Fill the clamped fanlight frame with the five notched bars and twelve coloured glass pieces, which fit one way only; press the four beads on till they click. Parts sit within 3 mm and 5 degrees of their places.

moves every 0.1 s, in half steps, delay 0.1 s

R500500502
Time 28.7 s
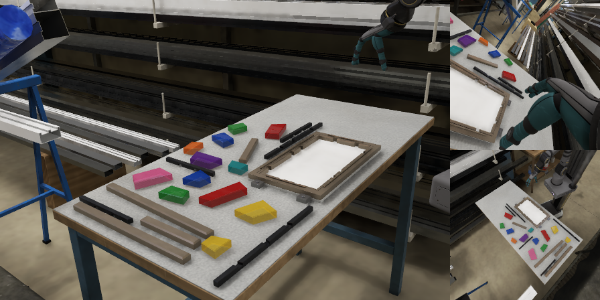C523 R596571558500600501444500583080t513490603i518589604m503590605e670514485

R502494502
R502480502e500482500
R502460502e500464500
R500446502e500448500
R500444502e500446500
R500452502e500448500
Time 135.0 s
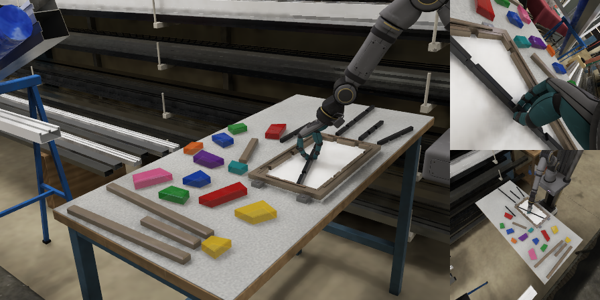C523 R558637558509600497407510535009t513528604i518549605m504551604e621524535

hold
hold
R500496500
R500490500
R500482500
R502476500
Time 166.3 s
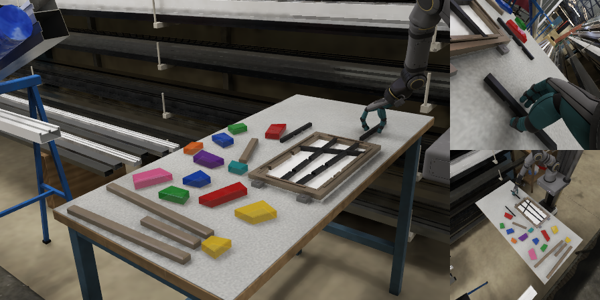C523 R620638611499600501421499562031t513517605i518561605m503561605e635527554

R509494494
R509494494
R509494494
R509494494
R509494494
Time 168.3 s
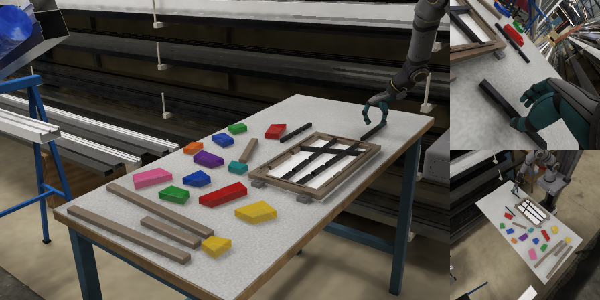C523 R620632610499600501421499562031t513517605i518561605m503561605e637523551

R493538503498506498500
R493544503t500506500i500495500m500495500
R497534504t500505500i500493500m500495500
R500520502t500506500i500493500m500495500
Rt500505500i500493500m500494500
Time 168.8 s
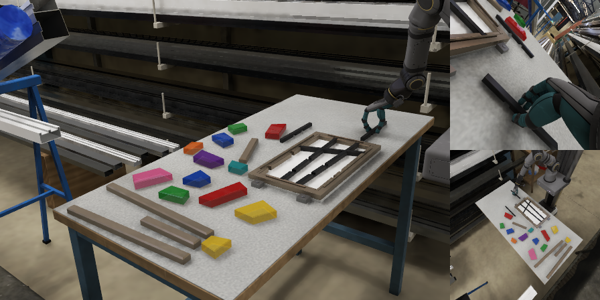C523 R620639611500600500423500564014t513526605i518553606m503553605e634527554

Rt500506500i500493500m500494500
Rt500507499i500492499m500494500
Rt500502499i500490498m500499499
Rt500507497i499493497m501497498
Rt501513496i499492497m501496498
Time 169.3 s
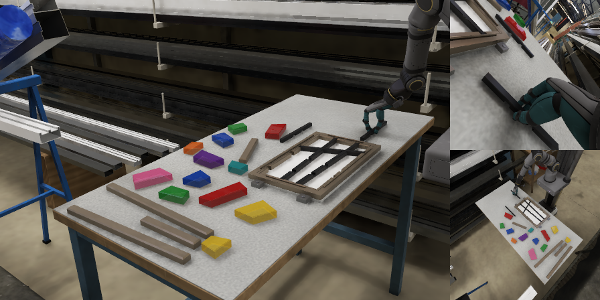C523 R619639611500600500423499564009t513528605i519549607m503549606e634528554

Rt502518494i498489496m500495498
Ri499489496m500495498
Rt501515495
hold
hold
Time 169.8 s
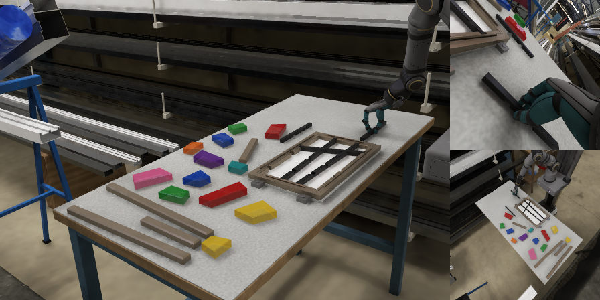C523 R619639611499600500423499564007t513529605i518549606m503549606e634528554

R502488498
R502470498
R498446498
R495432495500496500500
R479438480500486500500
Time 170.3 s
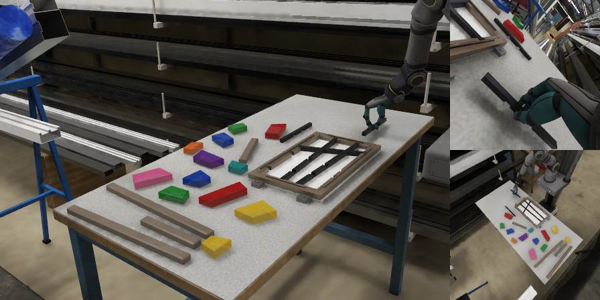C523 R619632610500600500423500563007t512529605i519548606m503550606e637522550

R463454458500474500500
R434474428500456500500
R412488406500440500500
R397496389500428500500t503515495
R390500381498424500500e471496468
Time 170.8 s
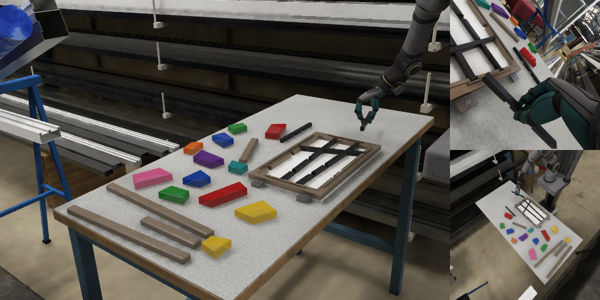C523 R608626598500600501408500540007t512529605i519548606m503550606e638517544

R389500379498424500500
R389500379498424500500
R389500379500424502500
R391498380500424502500
R391498380500424502500
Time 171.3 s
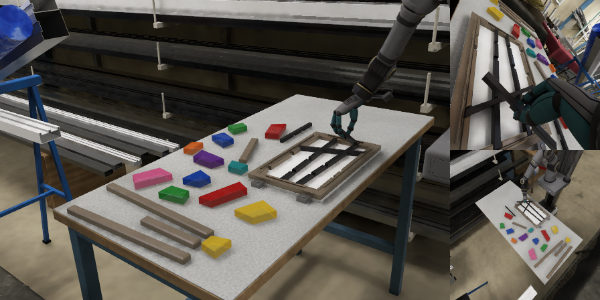C523 R584626572500600501401500484007t513529605i519548606m503549606e631517538

R394500384498426500500
R409502399500436500500
R428506419500450500500
R455510449500468502500
R477516473
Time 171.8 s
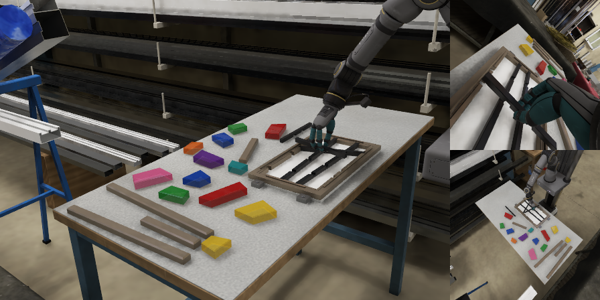C523 R563627548500600501422500438007t513529605i519548606m503549606e621523532

R491512492
R498506500500498500500
R500500502
hold
hold
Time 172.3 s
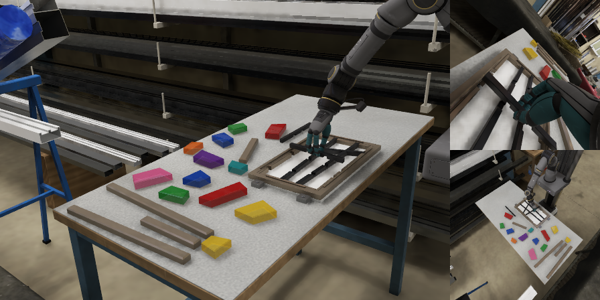C523 R562629547500600500423500436007t513529605i519548606m503549606e619524532

hold
hold
R502498502
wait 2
R502512502501502506500
R502526502500504510500
R504532501500504510500
R502528502
R502520500
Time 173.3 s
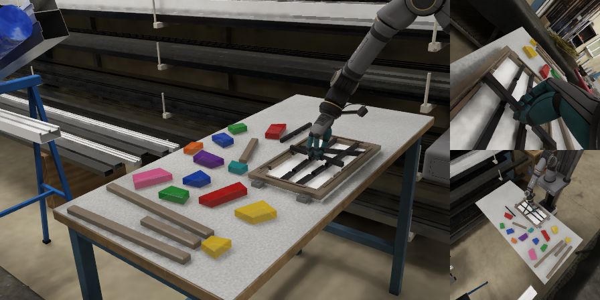C523 R562633548495600501422497437007t513529605i519548606m503549606e619526535

R500518500
R502514500
R500512502
hold
hold
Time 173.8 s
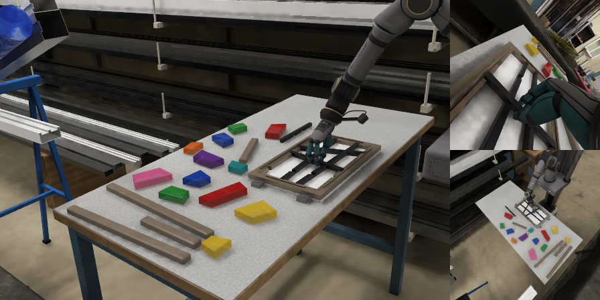C523 R562637548494600501422496437007t513529605i519548606m503549606e618528536

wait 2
R502500500t501508498i499495498m500497499
Rt501500500i500499500m500499500
R502488500t500499500i500501500m500501500
R502472502t500499500i500501500m500502500
R500456508500504500500t500498500i500502500m500502500
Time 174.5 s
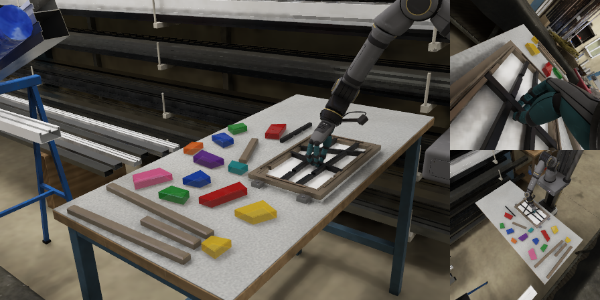C523 R562636548495600501422496437010t513527605i519550607m503551606e618527535

R499448518500510500500t500498500i500503500m500503500
R497460546500524500500t500493499i500509499m500508499
R496476577498542498500t500491499i499510499m500510499
R495490613498562498500m500507499
R493496635498576498500m500503500
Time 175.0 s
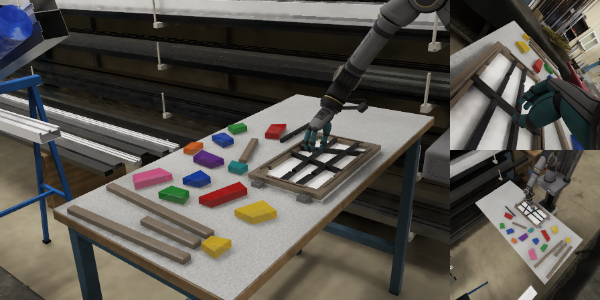C523 R561629554495600501415496447024t513521605i518558606m503558605e621524535

R492498649498584498500i500501500
R491500655498586498500
R491500657498588498500
R491500657498588498500
R489498653498586500500
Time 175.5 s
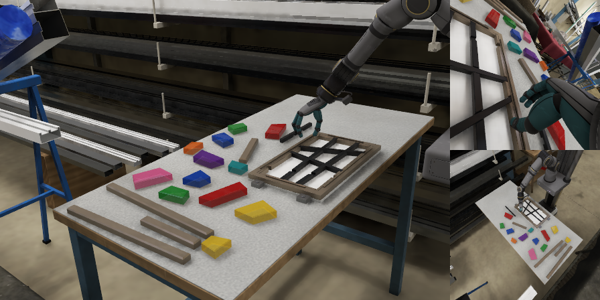C523 R560628585499600501400499504031t513517604i518561605m503561605e620528540

R491498647500582500500
R491504624500570500500
R492512596500554500500
R495520560502534500500
R496522532502518502500
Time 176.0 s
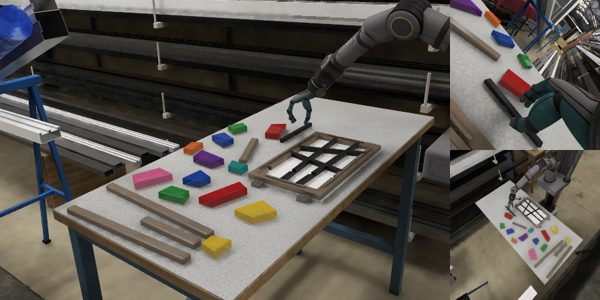C523 R558629614500600499418501557031t513517604i518561605m503561605e613541543

R500516512
R501508504
hold
hold
R500500500
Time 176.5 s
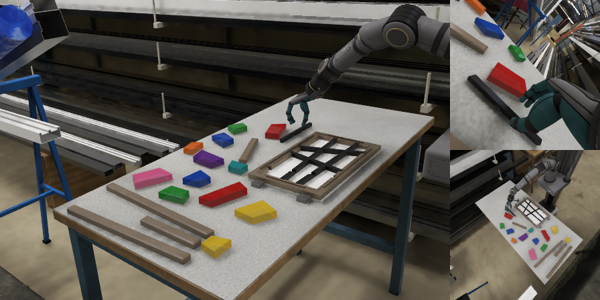C523 R558632618499600500423500564031t513517604i518561605m503561605e612545544

R500502500t500502500i500497500m500497500
R500520500500500498500t500505500i500494500m500495500
R500538500m500495500
R500544500t500504500i500494500m500495500
R500536500t500503500i500494500m500495500
R502520500t500503500i500494500m500495500
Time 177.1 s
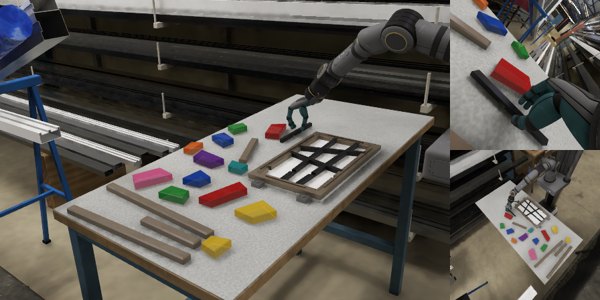C523 R557638618500600500423500564019t513522604i518554606m503555605e611549546

Rt500503500i500494500m500495500
Rt500504500i500494500m500495500
Rt500504500i500493499m500495500
Rt500504500i500492499m500495500
Rt500502499i499495498m500499499
